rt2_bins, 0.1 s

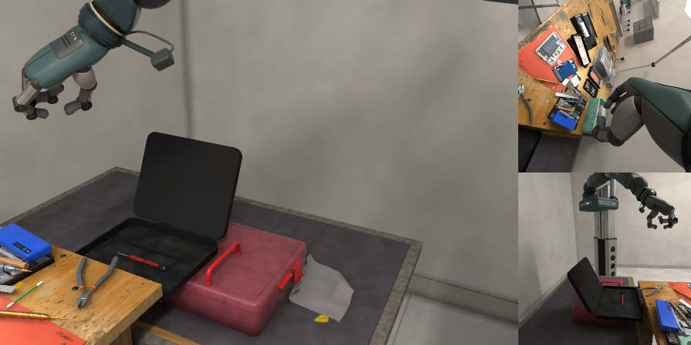R 248 782 408, 47 19 -86, -36 93 1, 10, tips 18 29 106, 18 65 107, 6 43 74. Camera -467 709 616, 87 -28 -41, -31 -95 1

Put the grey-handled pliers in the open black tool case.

0 128 128 121 128 128 128 227 128 128 128 128 128 128 128 128 128
